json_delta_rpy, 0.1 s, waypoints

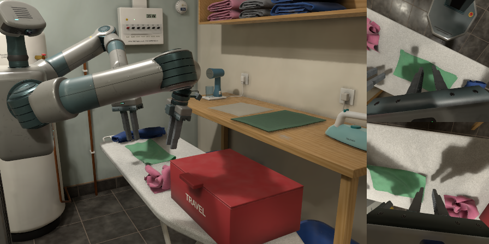R 548 -157 961, -16 14 -98, 1 -99 -14, 29. L 445 3 961, 10 -10 -99, -55 83 -14, 29. Base. Camera 38 -1261 1369, 44 86 -25, 89 -46 -2

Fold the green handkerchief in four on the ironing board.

{"right": {"position": {"x": 7.2, "y": 6.5, "z": -5.0}, "rotation": {"roll": -0.7, "pitch": 0.6, "yaw": -0.2}}, "left": {"position": {"x": 4.3, "y": -32.3, "z": -4.8}, "rotation": {"roll": 1.9, "pitch": -2.5, "yaw": -10.0}}, "base": {"forward": 0.0, "left": -0.1, "turn_left": 0.0}}
